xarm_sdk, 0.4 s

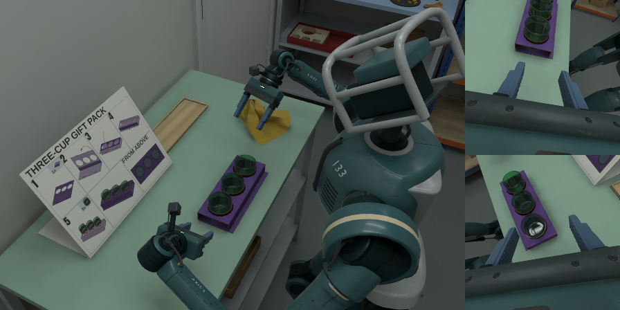R 381 -299 1032, 36 63 -69, 87 -49 0, 81. L 435 102 975, -21 -78 -59, -97 25 1, 55. Base. Camera 206 772 1914, 15 -71 -69, -98 -21 0
right.set_servo_cartesian([380.6, -299.2, 1032.3, 179.6, -46.6, 60.8])
right.set_gripper_position(622)
left.set_servo_cartesian([434.9, 101.9, 974.9, 178.9, -54.0, -103.4])
left.set_gripper_position(422)
base.move(0.0, 0.0, 0.0)

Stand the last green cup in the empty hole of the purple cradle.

finish()
